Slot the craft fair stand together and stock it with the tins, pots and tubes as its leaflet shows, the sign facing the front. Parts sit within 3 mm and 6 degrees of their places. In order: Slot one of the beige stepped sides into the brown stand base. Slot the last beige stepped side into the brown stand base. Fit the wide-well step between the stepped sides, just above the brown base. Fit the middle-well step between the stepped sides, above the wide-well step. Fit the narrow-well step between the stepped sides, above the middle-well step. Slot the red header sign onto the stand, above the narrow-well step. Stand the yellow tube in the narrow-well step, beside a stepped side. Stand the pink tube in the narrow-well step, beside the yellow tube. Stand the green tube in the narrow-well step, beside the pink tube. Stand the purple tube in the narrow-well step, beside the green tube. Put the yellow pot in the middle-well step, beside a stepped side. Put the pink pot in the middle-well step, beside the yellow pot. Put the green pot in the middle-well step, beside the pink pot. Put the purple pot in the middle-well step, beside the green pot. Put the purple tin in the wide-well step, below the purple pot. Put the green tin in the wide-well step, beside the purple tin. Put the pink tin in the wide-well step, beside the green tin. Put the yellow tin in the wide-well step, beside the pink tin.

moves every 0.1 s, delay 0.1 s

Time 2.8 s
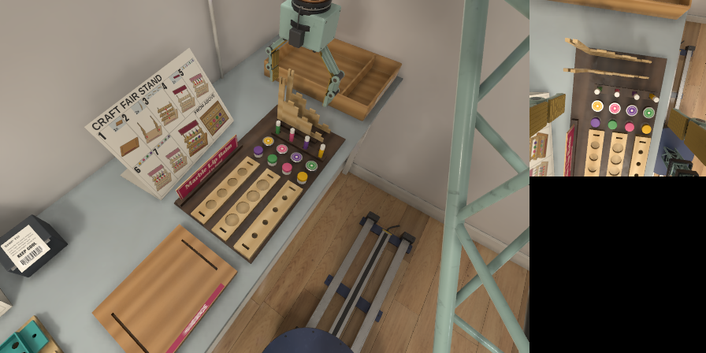C557 R528631412500600500580500440176e538476318 E537557

hold
R500500500500499500500
R501500501500497500500
R501500502500492500500
R502500503500488500500
R503500504500484500500
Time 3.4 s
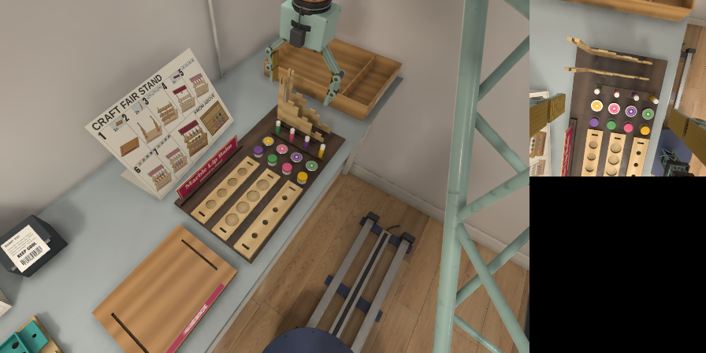C557 R528631412500600500583500445176e539476319 E537557

R504500504500482500490
R504500504500481500500
R503500504500481500466
R503500505500481500500
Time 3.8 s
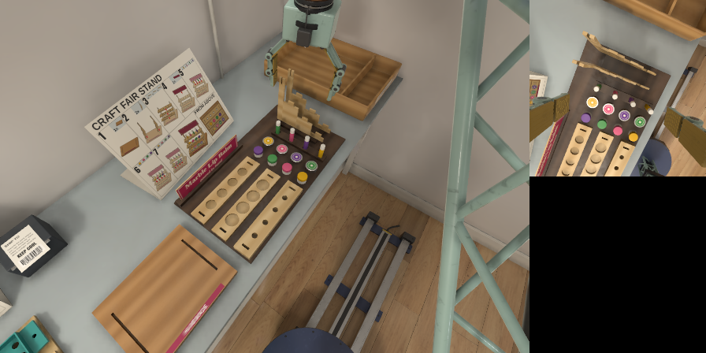C557 R529631414500600500594500467166e539477319 E537557

R503500505500481500460
R504500504500481500460
R504500504500481500460
R503501505501481500460
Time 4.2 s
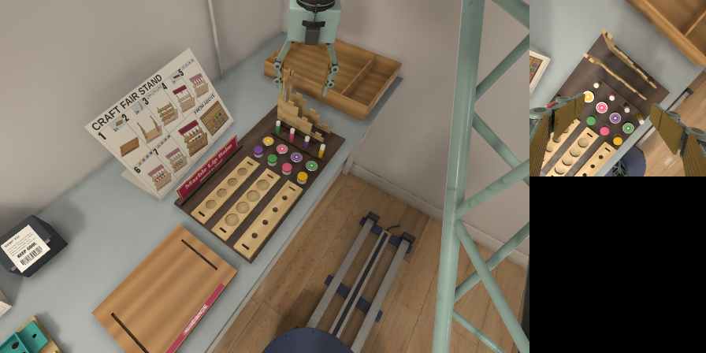C557 R531631416500600500600500495114e540478321 E537557

R503501505501481500460
R504500504500481500460
R504499505500481500460
R504500505500481500471
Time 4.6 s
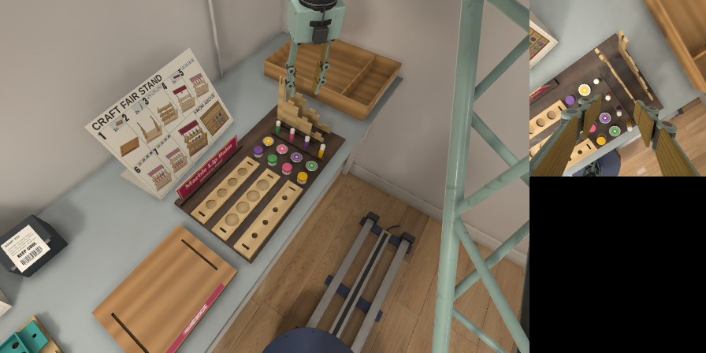C557 R532632418500600500597500523056e541479322 E537557

R504500504500481500500
R504500504500481500500
R503500504501481500500
R503500504501481500500
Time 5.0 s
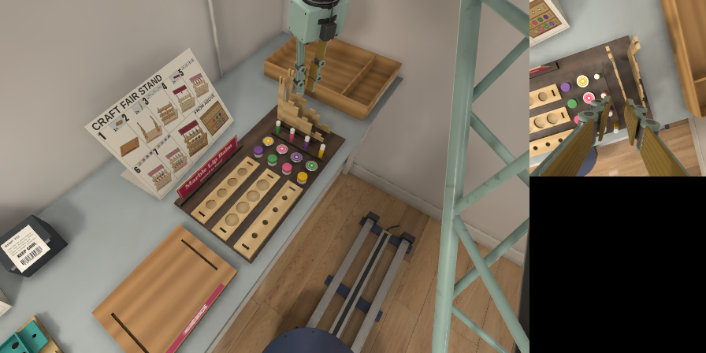C557 R534631420500600499587501549028e542480323 E537557

R503500504500481499500
R503500505500482499500
R503500505500483500500
R503500503500487500500
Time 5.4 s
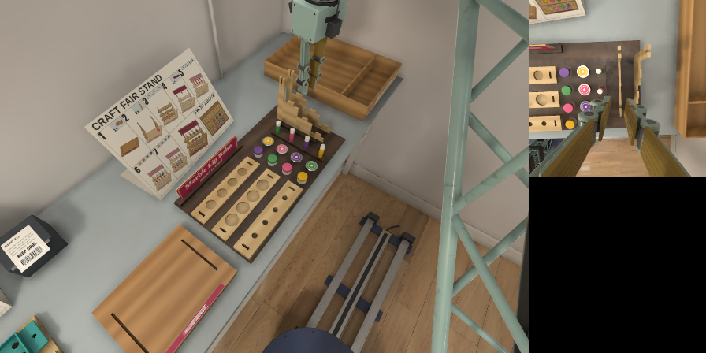C557 R535631421500600500571500571028e542481324 E537557

R502501502500492500500
R500501501500496500500
hold
hold
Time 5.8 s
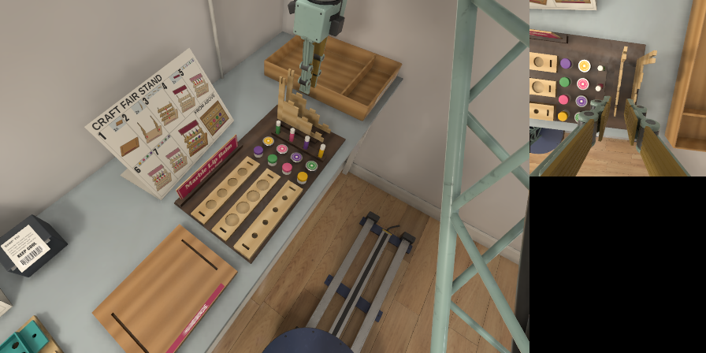C557 R536632422500600499560500580028e543482325 E537557

R500499500501500500500
hold
Re500503497
Re500507496
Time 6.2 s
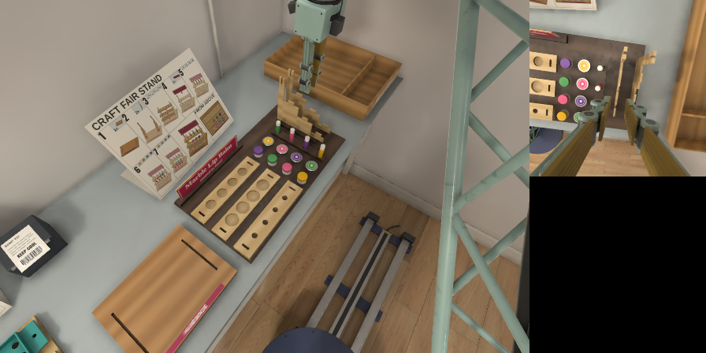C557 R536631423500600500560500580028e543481324 E537557

Re500510495
Re500509495
R500500500e500509496
hold
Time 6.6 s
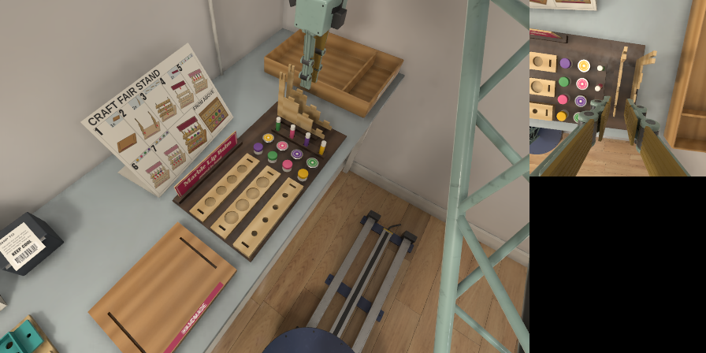C557 R536626423500600500560500580028e543479322 E537557

hold
hold
hold
hold
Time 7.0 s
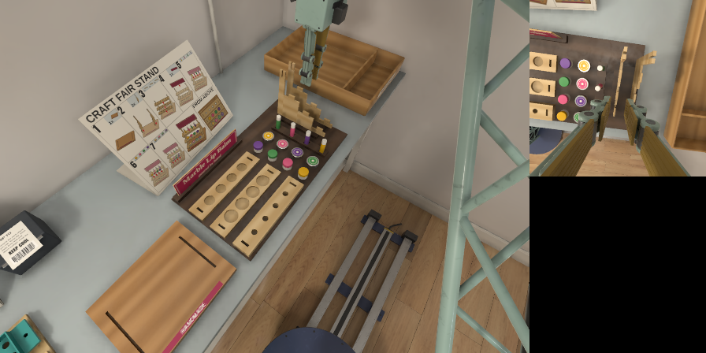C557 R536624423500600500560500580028e543479322 E537557

hold
R500502500
R500508500e500509500
R500516500e500517500
R500524500e500523501
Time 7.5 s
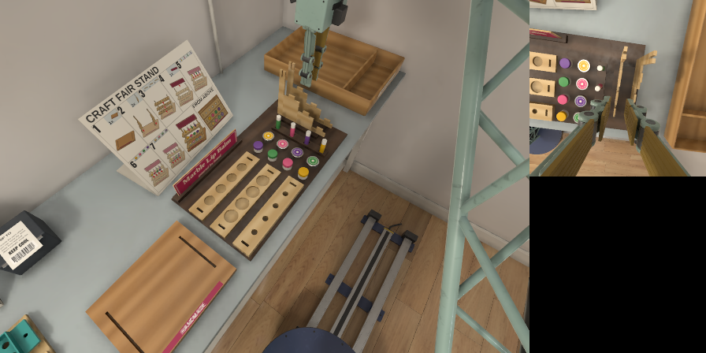C557 R536625423500600500560500580028e543479322 E537557

R500527500e500524502
R500526500e500524502
R500523500e500523501
R500521500e500522500
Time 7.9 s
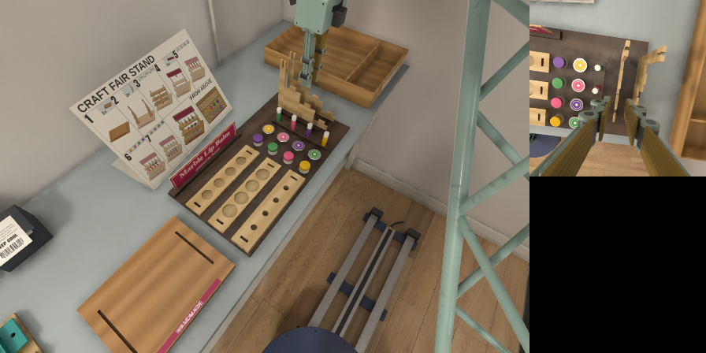C557 R536626423500600500560500580028e543479322 E537557

R500522500e500522500
R500522500e500522500
R500521499e500522500
R500520500e500522499
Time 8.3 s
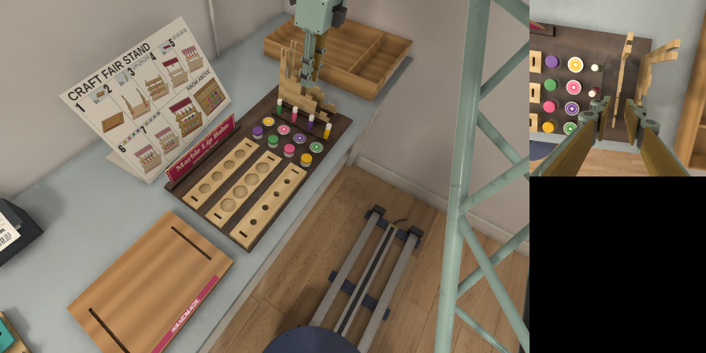C557 R536626423500600500560500580028e543479322 E537557

R500515500e500520498
R500508500
hold
hold
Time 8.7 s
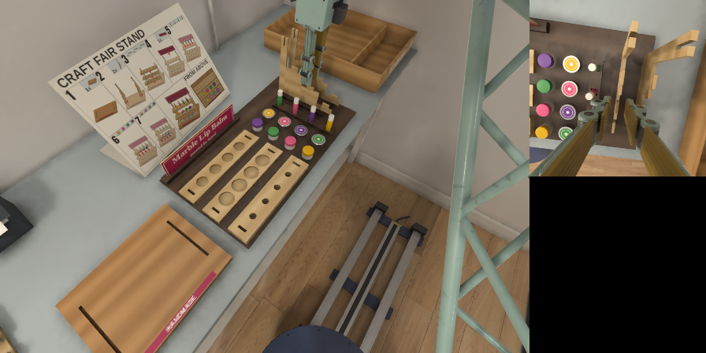C557 R536624422500600500560500580028e543478321 E537557

R500501500
hold
hold
R500504500
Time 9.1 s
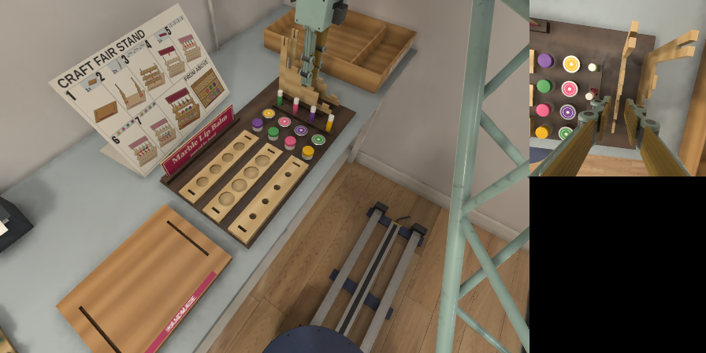C557 R536624423500600500560500580028e543479322 E537557

R499510500
R499520501499500500500
R499528501
R500531500
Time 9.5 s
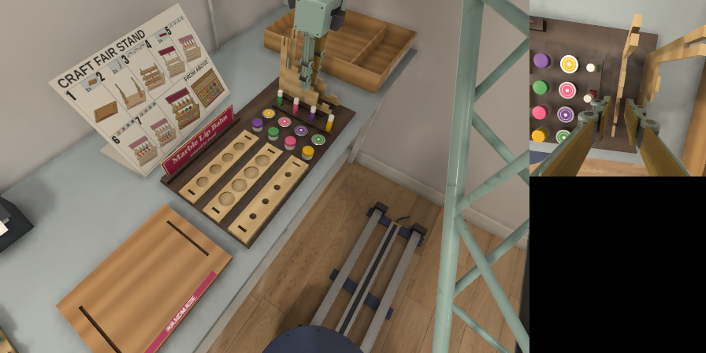C557 R535630423500600499560500580028e543480324 E537557

R500529499
R500521500
R500515500
R500507500
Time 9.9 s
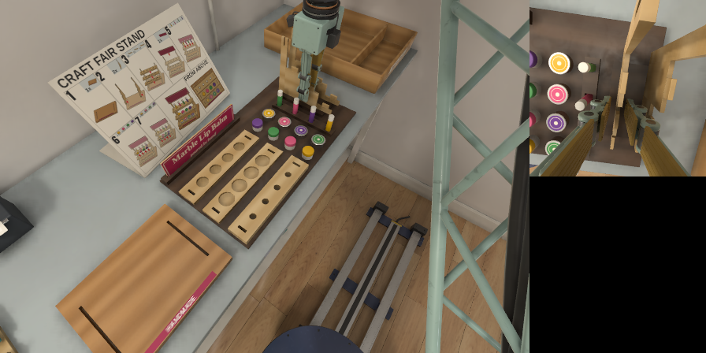C557 R535641423500600499560501580028e542486328 E537557

hold
hold
R500500500500500500472
hold
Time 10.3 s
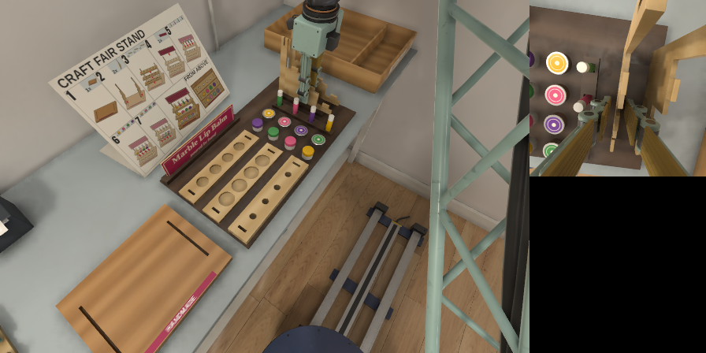C557 R535642423500600499560501580028e542486329 E537557

hold
hold
hold
hold
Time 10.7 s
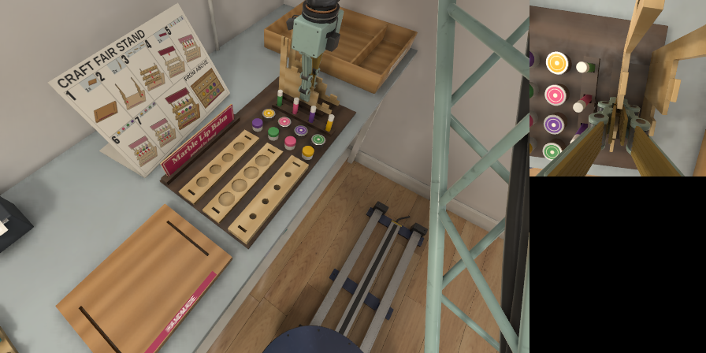C557 R535642423500600499560501580005e542486329 E537557

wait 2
R500494500
R500488500
R501479498
R503473494500501500500
R509467484500504500500
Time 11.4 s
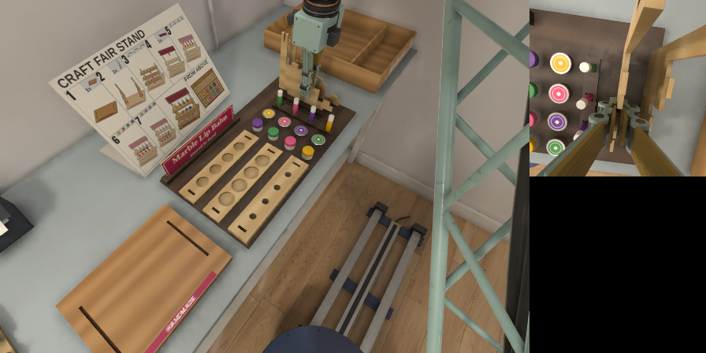C557 R536637422500600500560500580005e543484327 E537557

R514465473500508500500
R519468463499510500500
R521473459499511500500
R523478457498512500500
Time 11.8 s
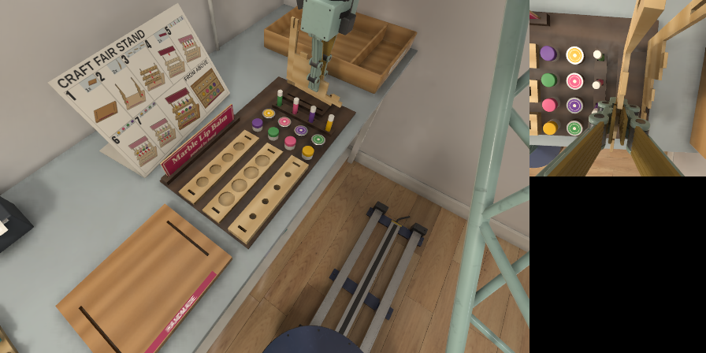C557 R541624413500600501567499574005e546472315 E537557

R523481455497512500500
R523484454497513500500
R523485454497513500500
R524487454498513499500
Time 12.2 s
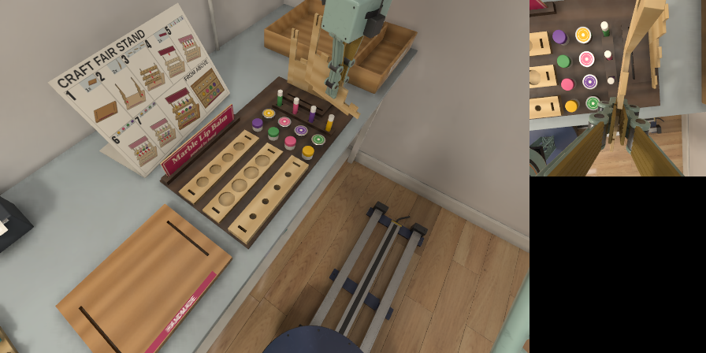C557 R550616394499600501579500561005e551460299 E537557

R524488454498512499500
R522490457498511500500
R520492462497510500500
R514495473497508499500
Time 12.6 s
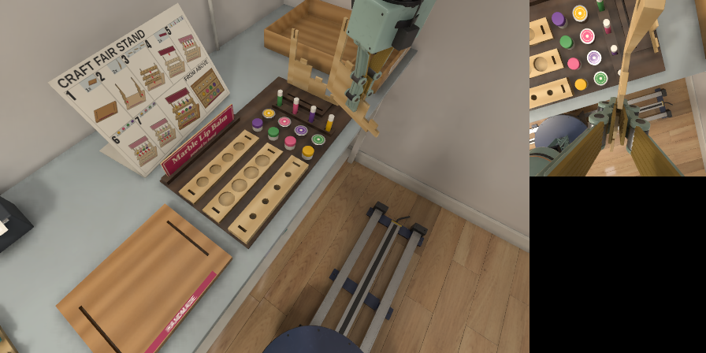C557 R559611376499600502589500547005e555452283 E537557

R509497483498505499500
R504499493498502499500
R502501498
R500501500
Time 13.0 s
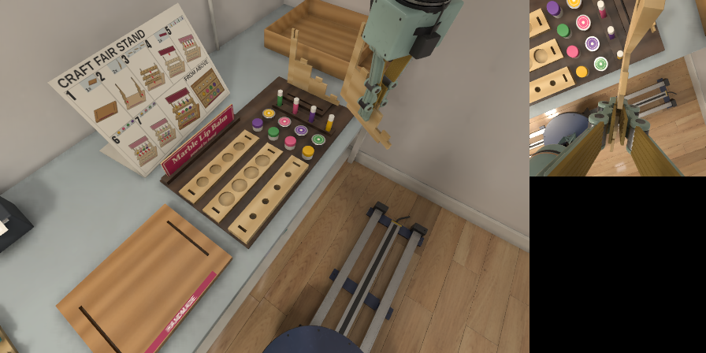C557 R564609368500600501592500539005e557449277 E537557

hold
hold
B498500505
B496500513
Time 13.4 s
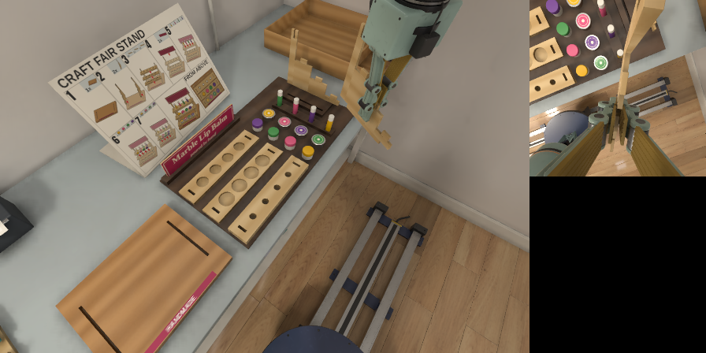C557 R564609368500600499592500539005e557449278 E537557

B492500523
B489500533
B485500542
B482501551
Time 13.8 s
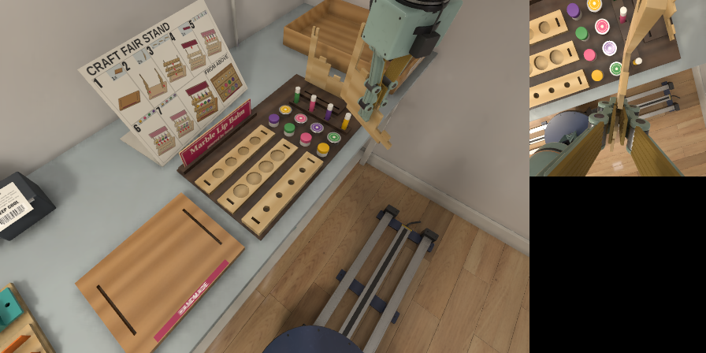C557 R564609368500600499592501539005e558449278 E537557

B479502559
B476503566
B473505572
B471507577
